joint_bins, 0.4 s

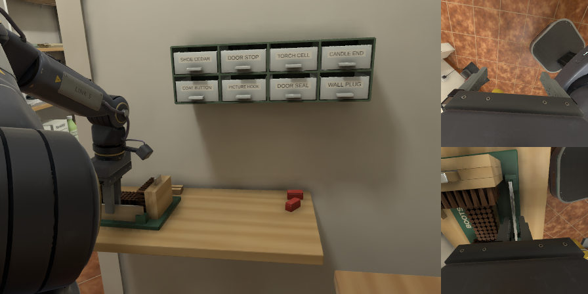R joints -40 81 -65 73 59 62 79, 579 -87 49, 2 9 -100, -98 20 0, 17. L joints -15 -2 -10 122 -25 59 146, 339 250 252, 9 1 -100, -77 -63 -8, 110. Torso joints 526. Camera -137 -355 395, 96 2 -29, 1 -100 -4

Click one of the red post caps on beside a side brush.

125 124 125 130 124 131 129 40 128 128 128 128 128 128 128 255 128
